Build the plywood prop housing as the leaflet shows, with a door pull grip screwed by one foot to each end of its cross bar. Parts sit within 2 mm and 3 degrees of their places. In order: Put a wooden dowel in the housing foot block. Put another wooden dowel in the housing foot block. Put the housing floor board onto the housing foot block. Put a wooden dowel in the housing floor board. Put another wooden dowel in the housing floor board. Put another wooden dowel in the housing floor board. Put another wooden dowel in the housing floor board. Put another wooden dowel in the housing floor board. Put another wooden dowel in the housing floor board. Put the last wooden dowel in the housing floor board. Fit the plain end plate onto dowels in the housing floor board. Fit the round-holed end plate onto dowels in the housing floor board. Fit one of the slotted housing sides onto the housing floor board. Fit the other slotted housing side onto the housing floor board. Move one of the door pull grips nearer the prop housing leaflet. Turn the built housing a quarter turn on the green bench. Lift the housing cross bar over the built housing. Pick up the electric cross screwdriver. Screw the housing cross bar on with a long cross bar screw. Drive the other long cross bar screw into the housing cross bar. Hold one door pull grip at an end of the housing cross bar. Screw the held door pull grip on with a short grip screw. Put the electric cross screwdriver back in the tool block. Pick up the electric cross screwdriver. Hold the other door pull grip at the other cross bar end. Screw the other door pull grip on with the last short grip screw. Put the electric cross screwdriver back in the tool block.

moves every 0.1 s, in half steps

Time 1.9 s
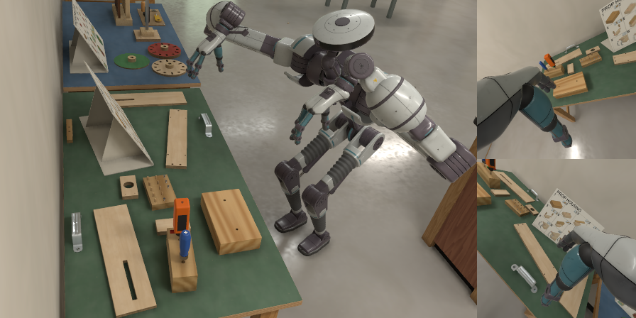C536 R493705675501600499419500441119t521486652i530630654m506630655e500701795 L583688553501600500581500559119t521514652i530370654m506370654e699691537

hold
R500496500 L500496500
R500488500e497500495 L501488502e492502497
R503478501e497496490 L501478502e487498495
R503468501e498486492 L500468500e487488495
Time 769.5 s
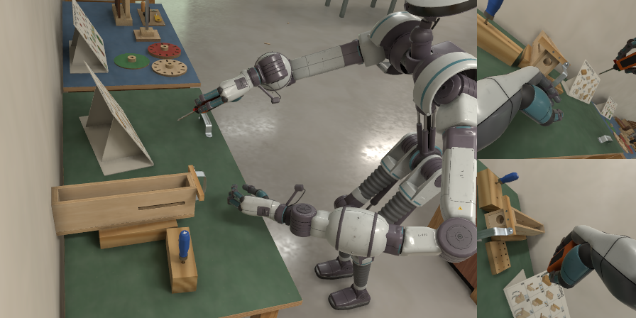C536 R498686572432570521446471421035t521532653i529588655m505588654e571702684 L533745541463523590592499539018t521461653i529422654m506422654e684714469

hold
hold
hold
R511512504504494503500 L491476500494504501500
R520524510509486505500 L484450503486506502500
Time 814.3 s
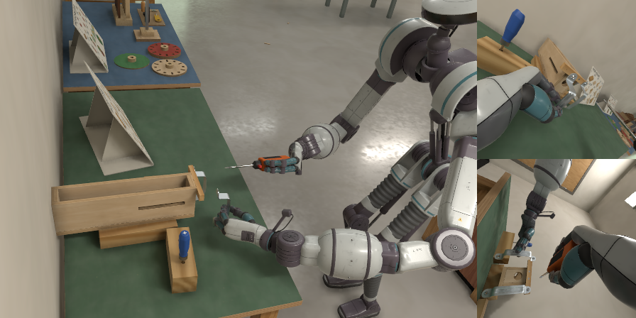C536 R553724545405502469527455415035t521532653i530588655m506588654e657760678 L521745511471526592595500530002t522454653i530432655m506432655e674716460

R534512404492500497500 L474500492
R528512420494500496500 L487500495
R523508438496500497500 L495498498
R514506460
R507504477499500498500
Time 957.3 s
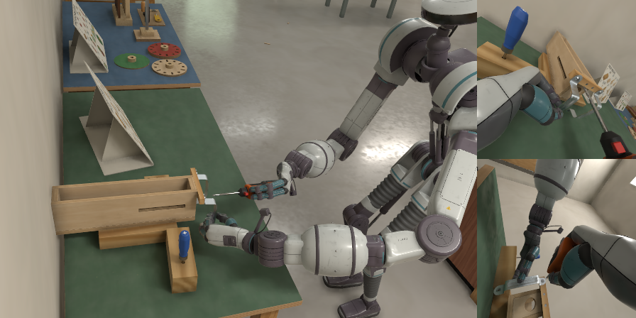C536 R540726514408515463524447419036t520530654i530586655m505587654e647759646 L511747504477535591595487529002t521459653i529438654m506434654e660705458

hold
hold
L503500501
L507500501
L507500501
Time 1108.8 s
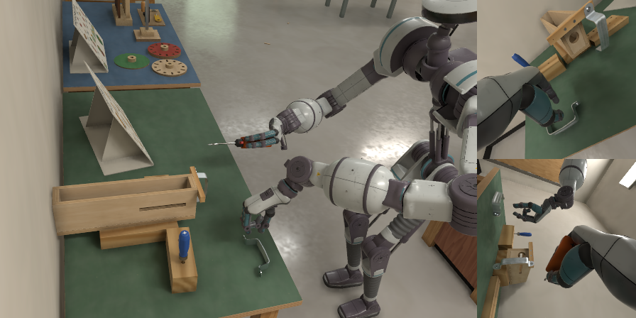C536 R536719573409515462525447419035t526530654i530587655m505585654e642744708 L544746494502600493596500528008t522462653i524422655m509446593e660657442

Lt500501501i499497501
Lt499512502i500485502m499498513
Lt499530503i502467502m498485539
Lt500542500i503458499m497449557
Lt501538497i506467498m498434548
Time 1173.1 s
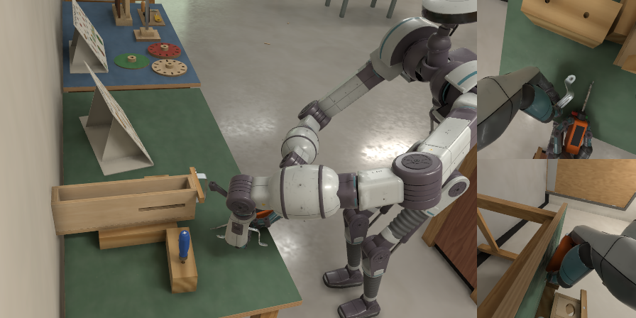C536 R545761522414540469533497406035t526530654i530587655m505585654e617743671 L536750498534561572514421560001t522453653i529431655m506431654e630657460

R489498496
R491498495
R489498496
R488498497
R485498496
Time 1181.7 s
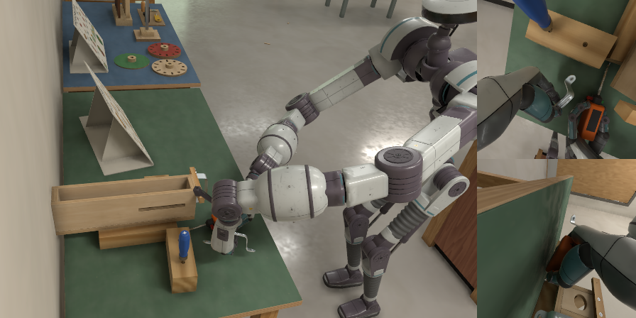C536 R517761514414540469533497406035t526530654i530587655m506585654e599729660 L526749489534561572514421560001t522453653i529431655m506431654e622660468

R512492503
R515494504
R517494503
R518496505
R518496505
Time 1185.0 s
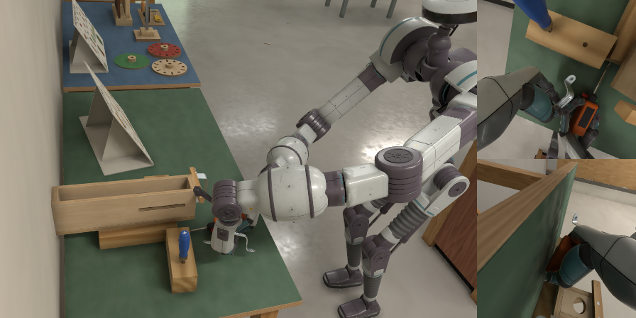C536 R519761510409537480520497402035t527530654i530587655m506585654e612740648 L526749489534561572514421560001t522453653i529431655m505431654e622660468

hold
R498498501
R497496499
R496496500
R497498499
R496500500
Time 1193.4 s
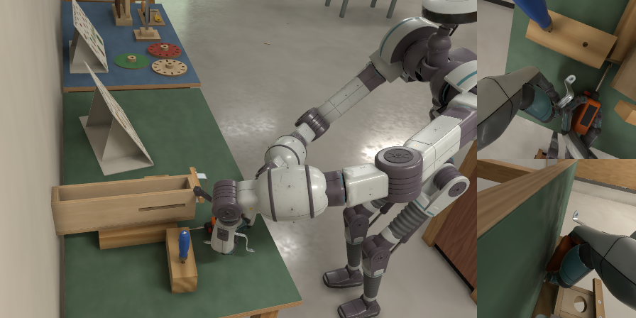C536 R516761510409537480520497402035t526530653i530587655m505585654e610739648 L526749489534561572514421560001t522453653i529431655m505431654e622660468

R502500499500502500500
R505498497
R510496502500496500500
R512494512499492498500
R512496525501486497500
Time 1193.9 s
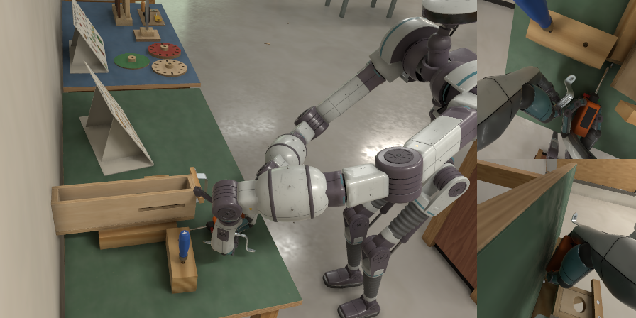C536 R519761511410538477523496403035t526530653i530587655m505585654e609739650 L526749489534561572514421560001t522453653i529431655m505431654e622660468

R513496532501484497500
R503498534502484499500
R500500527499488498500
R493500517
R495502507
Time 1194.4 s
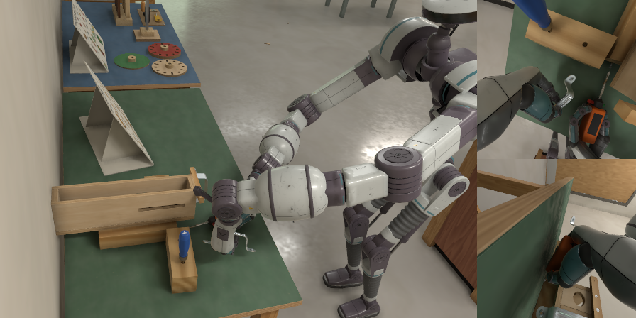C536 R519761517413538469532496405035t526530653i530587655m505585654e601732662 L526749490534561572514421560001t522453653i529431655m505431654e622660468

R497500499502498499500
R497500499
hold
hold
hold
hold
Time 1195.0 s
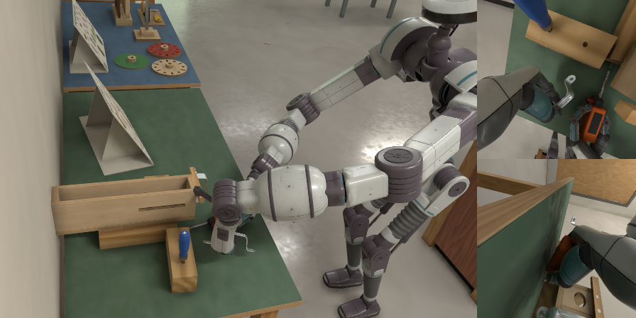C536 R518761517413539468533497406035t526530653i530587655m505585654e600730662 L526749489534561572514421560001t522453653i529431655m505431654e622660468

R497498499
R495498498
R493498499
R495500498
R495500498
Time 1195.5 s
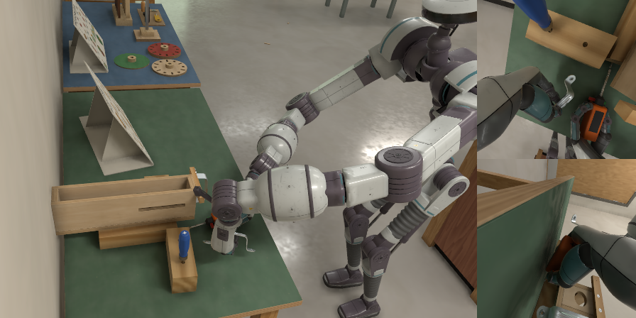C536 R517761516413538468533497406035t526530653i530587655m505585654e599730662 L526749489534561572514421560001t522453653i529431655m505431654e622660468

R496500497
R497498499
R497500499
hold
R496500500
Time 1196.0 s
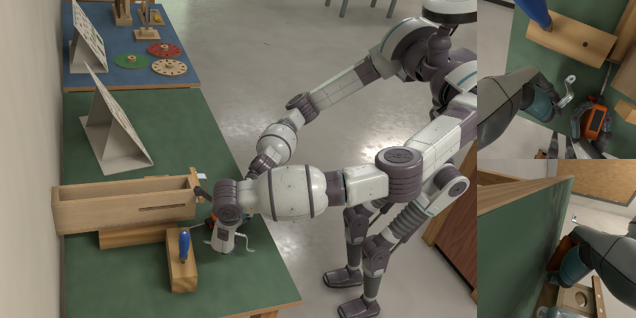C536 R516761516413538468533497406035t526530653i530587655m505585654e599729661 L526749489534561572515421560001t522453653i529431655m505431654e622660468

hold
R496500500
hold
hold
hold
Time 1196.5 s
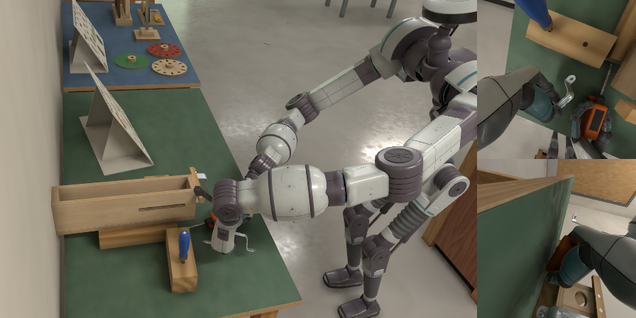C536 R516761516413538468533497406035t526530653i530587655m505585654e599729661 L526749489534561572515421560001t522453653i529431655m505431654e622660468

hold
hold
hold
hold
R497500499
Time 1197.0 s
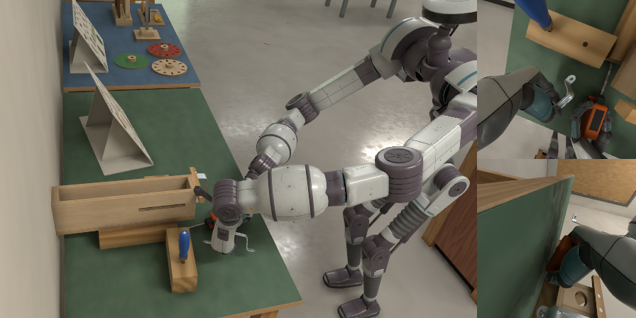C536 R516761516413538468533497406035t526530653i530587655m505585654e599729661 L526749489534561572515421560001t522453653i529431655m505431654e622660468

hold
hold
hold
hold
hold
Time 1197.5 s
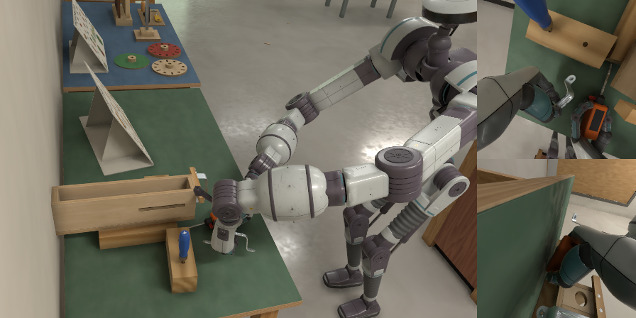C536 R516761516413538468533497406035t526530653i530587655m505585654e599729661 L526749489534561572515421560001t522453653i529431655m505431654e622660468

hold
hold
hold
hold
hold
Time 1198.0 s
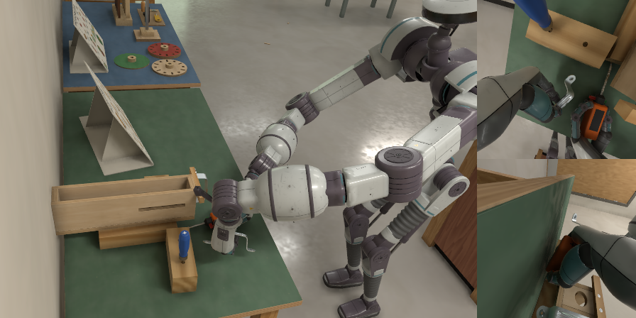C536 R516761516413538468533497406035t526530653i530587655m505585654e599729661 L526749489534561572515421560001t522453653i529431655m505431654e622660468

hold
hold
hold
hold
hold
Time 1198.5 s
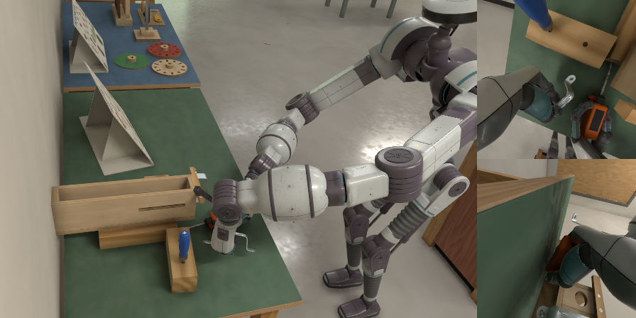C536 R516761516413538468533497406035t526530653i530587655m505585654e599729661 L526749489534561572515421560001t522453653i529431655m505431654e622660468

hold
hold
hold
hold
hold
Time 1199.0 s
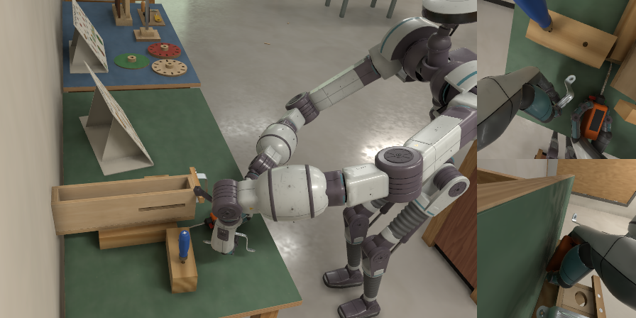C536 R516761516413538468533497406035t526530653i530587655m505585654e599729661 L526749489534561572515421560001t522453653i529431655m505431654e622660468

hold
hold
hold
hold
hold
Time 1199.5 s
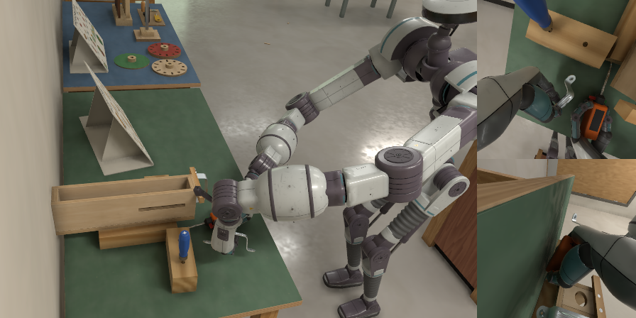C536 R516761516413538468533497406035t526530653i530587655m505585654e599729661 L526749489534561572515421560001t522453653i529431655m505431654e622660468

hold
R499500498
R501500497
R500500496
hold
hold
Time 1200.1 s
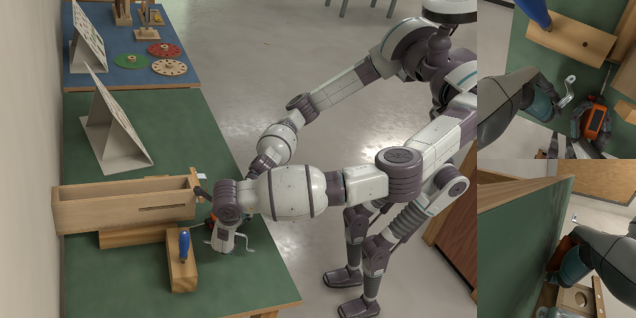C536 R516761516413538469533497406035t526530653i530587655m505585654e599730661 L526749490534561572515421560001t522453653i529431655m505431654e622660468

R498500496
hold
R496500497
hold
R495500498
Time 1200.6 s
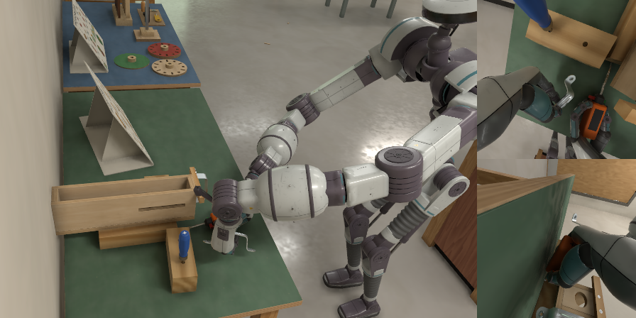C536 R516761515413538469532497405035t526530653i530587655m505585654e599730660 L526749490534561572515421560001t522453653i529431655m505431654e622660468

hold
R497500499
hold
R499500498
R502500499
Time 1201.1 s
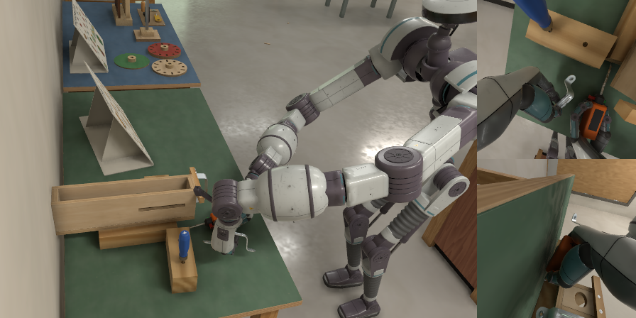C536 R516761515413538469532497405035t526530653i530587655m505585654e599730660 L526749489534561572515421560001t522453653i529431655m505431654e622660468

hold
hold
hold
R500498500
hold
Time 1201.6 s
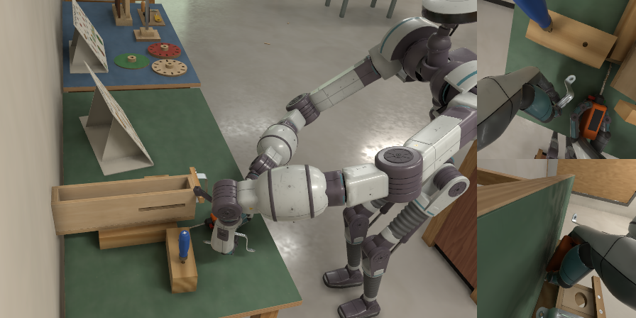C536 R516761515413538469533497405035t526530653i530587655m505585654e599730660 L526749489534561572514421560001t522453653i529431655m505431654e622660468

hold
R501498497
hold
hold
R500498500
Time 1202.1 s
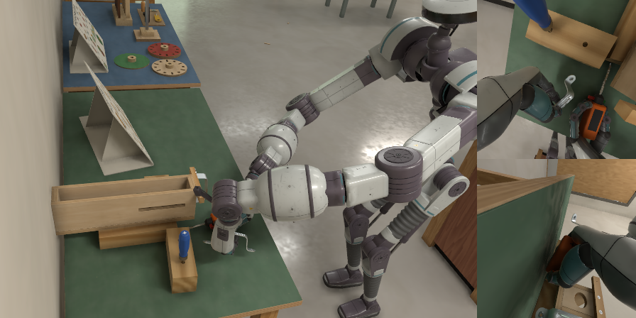C536 R516761515413538469533497406035t526530653i530587655m505585654e599730660 L526749489534561572514421560001t522453653i529431655m505431654e622660468

hold
hold
hold
R501498497
R499500498
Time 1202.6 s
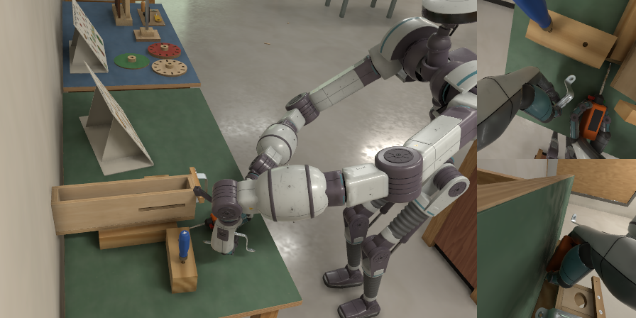C536 R517761515413538469533497406035t526530653i530587655m505585654e599729660 L526749489534561572514421560001t522453653i529431655m505431654e622660468

hold
R496500500
hold
R495500498
hold
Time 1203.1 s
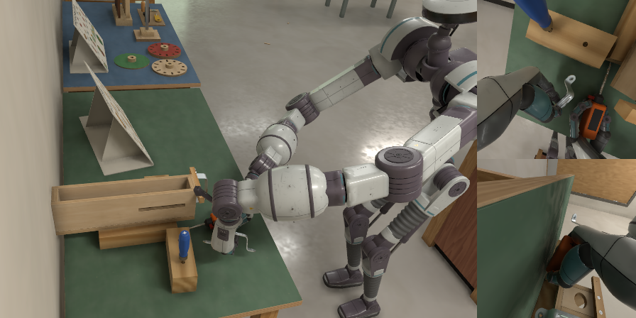C536 R516761515413538468533497406035t526530653i530587655m505585654e599729660 L526749489534561572515421560001t522453653i529431655m505431654e622660468

hold
hold
hold
hold
hold
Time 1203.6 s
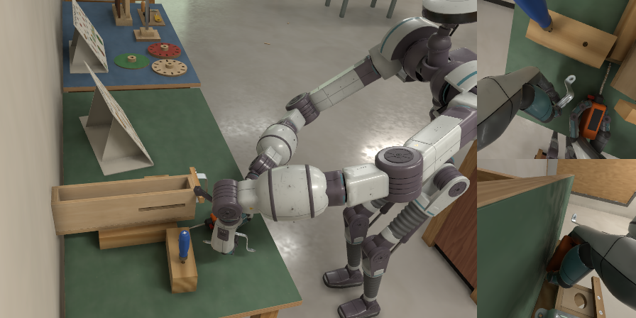C536 R516761515413538468533497406035t526530653i530587655m505585654e599729660 L526749489534561572515421560001t522453653i529431655m505431654e622660468

R497500499 Lt501476491i500515494m501507497
R498500501
R500500500
hold
hold
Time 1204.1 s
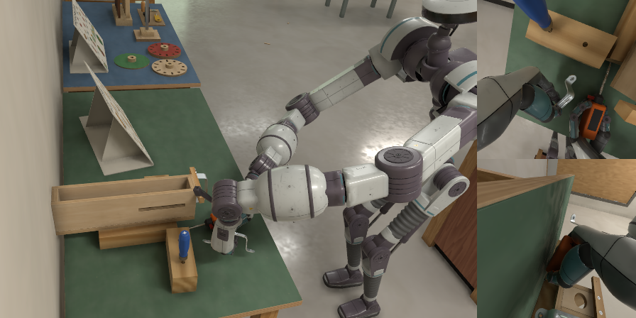C536 R516761515413538468533497406035t526530653i530587655m505585654e599729660 L526749489534561572514421560001t521453653i530431655m506431654e622660468

hold
R500500500
R503500501t501527493
hold
R504500500
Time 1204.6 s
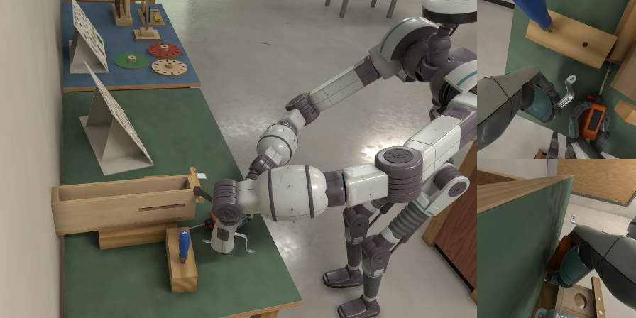C536 R517761515413538468533497406035t526530654i530587655m505585654e599730660 L526749489534561572514421560001t521453653i530431655m506431654e622660468

R505500502
R505500502
R505498502
R505496502
R508496503
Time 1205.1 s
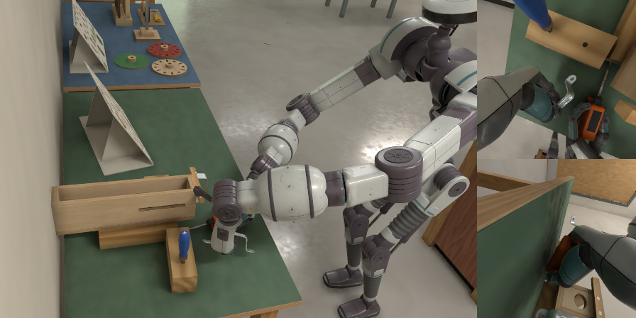C536 R518761515413539469533497406035t526530654i530587655m505585654e600730661 L526749489534561572514421560001t521453653i530431655m506431654e622660468

hold
R504496500
hold
hold
Lt502477491i499516494m501508496
hold
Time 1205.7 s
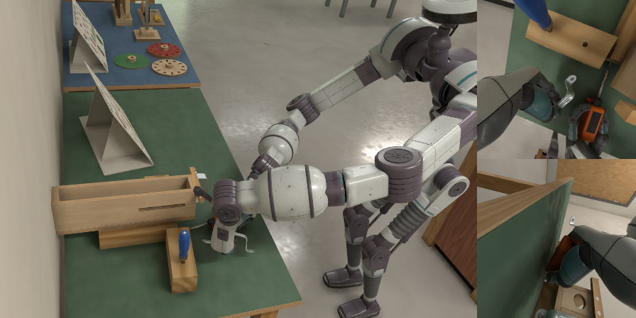C536 R519761515413539468533497406035t526530654i530587655m505585654e600730661 L526749489534561572514421560002t522453653i530431655m506431654e622660468

R496492502500498496500e490492503
R494484501501498493500e477476507
R490480503502498490500e466464508
R491484500503498492500
R492494502504498494500
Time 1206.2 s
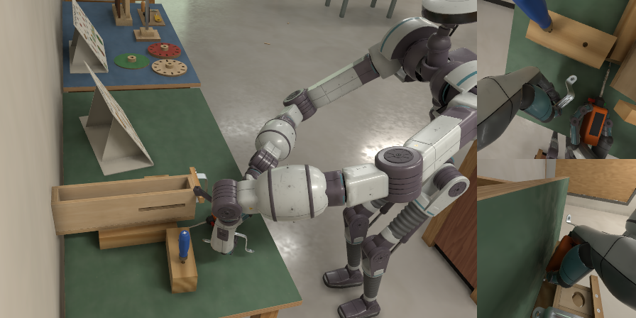C536 R517758516416543468534496406035t526530654i530587655m505585654e595725662 L526749489534561572514421560002t522453653i530431655m507430654e622660468

hold
hold
hold
Lt503476491
hold
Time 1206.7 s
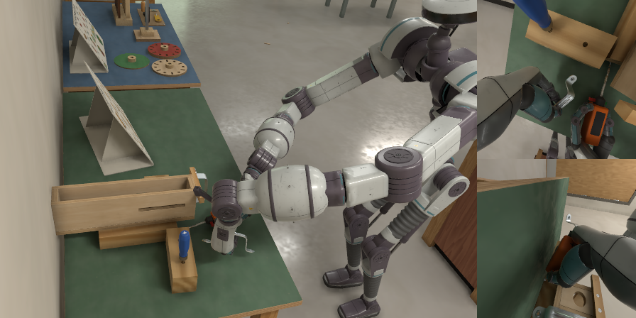C536 R517758516417545468535497406035t526530654i530587655m505585654e593723662 L526749489534561572514421560002t522453653i530431655m507430654e622660468

hold
R499498498
R497500499
R497500499
R497500499
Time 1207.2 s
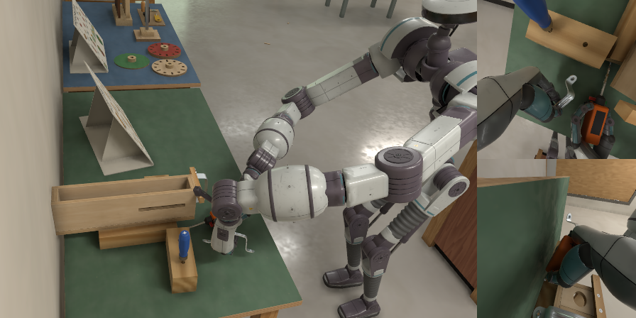C536 R516759515417544468535497406035t526530654i530587655m505585654e593723662 L526749489534561572514421560002t522453653i530431655m507431654e622660468

R497500499
R496500500
R496502500
R493502499
R493504499
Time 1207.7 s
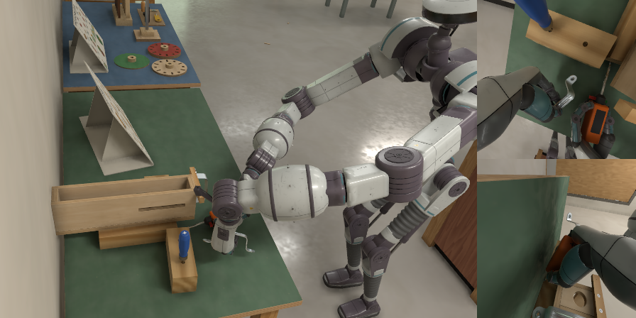C536 R516758515416544467535497406035t526530654i530587655m505585654e593723662 L526749490534561572515421560002t522453653i530431655m507431654e622660468

R491504500
R488504499
R488506499
R488506499
hold
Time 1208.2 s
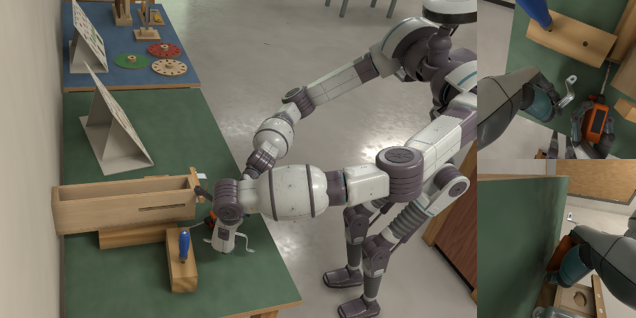C536 R516759515416544467535497406035t527530654i530587655m505585654e593723661 L526749490534561572515421560002t522453653i530431655m507431654e622660468

hold
hold
Lt504476491
hold
R488504499
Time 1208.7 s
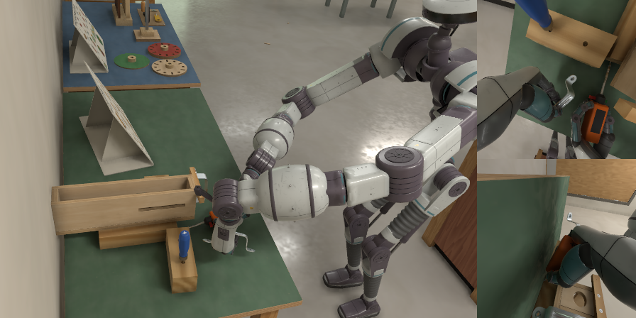C536 R516759515416544467535497406035t527530654i530587655m505585654e593723661 L526749490534561572515421560002t522453653i530431655m507431654e622660468

R491504500
R494502501
R496502500
hold
hold
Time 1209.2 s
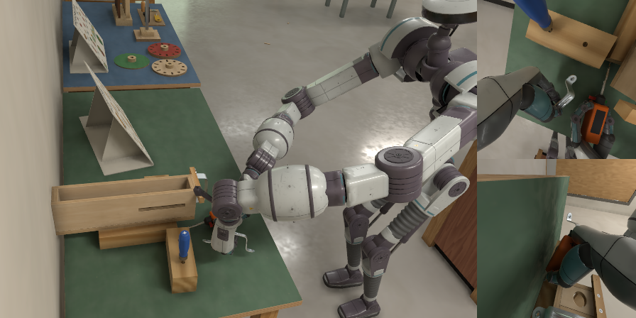C536 R516758515416544467535497406035t526530654i530587655m505585654e593723662 L526749489534561572515421560002t522453653i530431655m507431654e622660468

hold
hold
hold
hold
hold
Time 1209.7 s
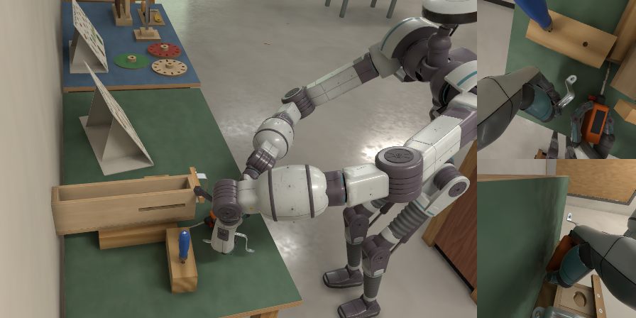C536 R516758515416544467535497406035t526530654i530587655m505585654e593723662 L526749489534561572515421560002t522453653i530431655m507431654e622660468

hold
hold
hold
hold
hold
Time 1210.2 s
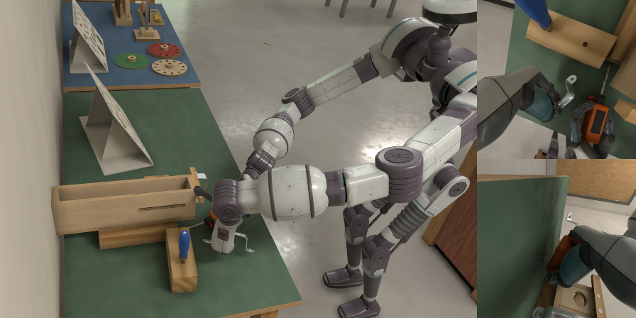C536 R516758515416544467535497406035t526530654i530587655m505585654e593723662 L526749489534561572515421560002t522453653i530431655m507431654e622660468

hold
hold
hold
hold
hold
